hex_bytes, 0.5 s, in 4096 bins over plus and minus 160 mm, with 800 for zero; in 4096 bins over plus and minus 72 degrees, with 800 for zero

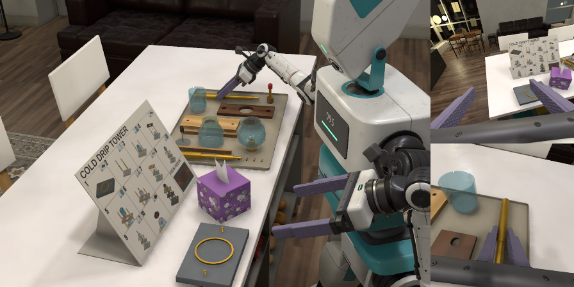R -24 1031 2088, -70 71 11, 16 0 99, 22. L 117 706 911, -83 42 36, 39 0 92, 128. Base. Camera 1055, -2 52 86, 100 4 0

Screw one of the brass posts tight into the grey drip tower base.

94B8026AD800800800FF4800800800800800800000800800800
